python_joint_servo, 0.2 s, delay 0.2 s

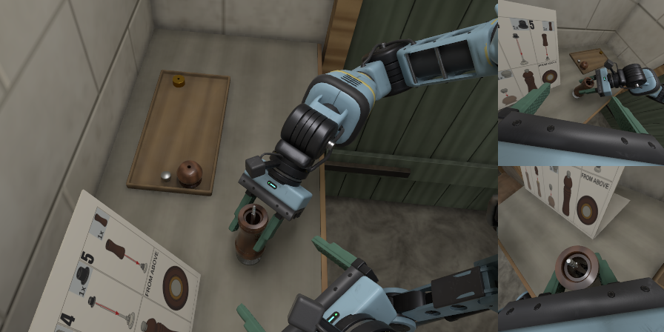R joints 51 36 -50 118 -136 64 5, 463 -71 96, 39 54 -75, 81 -59 0, 46. L joints 47 27 -22 141 -127 86 24, 413 81 280, 47 -68 -56, -68 -68 25, 110. Torso joints 450. Base. Camera 462 279 766, 2 -60 -80, -99 -9 5
right.servo_j([0.894, 0.629, -0.878, 2.057, -2.376, 1.109, 0.088])
right.gripper.move(0.046)
left.servo_j([0.819, 0.477, -0.380, 2.468, -2.217, 1.502, 0.412])
left.gripper.move(0.110)
torso.move(0.450)
base.move(0.000, 0.000, 0.000)

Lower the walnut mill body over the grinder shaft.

right.servo_j([0.885, 0.630, -0.882, 2.047, -2.383, 1.094, 0.081])
right.gripper.move(0.030)
